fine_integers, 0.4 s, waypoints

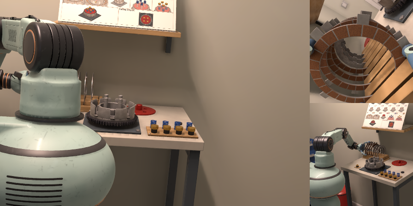R 566 79 80, 2 -100 -5, 0 5 -100, 132, tips 0 -79 148, 59 34 150, -64 39 148. Base. Camera -1040 -140 431, 97 -11 -24, -9 -99 9
56555,7925,7959,-259,22665,-21567,13210,0,-7877,14761,5909,3423,14983,-6440,3862,14845,0,0,0

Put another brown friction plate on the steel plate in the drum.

56550,7911,8343,-295,22670,-21584,11710,-100,-6208,15152,4623,2635,15198,-4511,1878,15219,-23,-12,-1
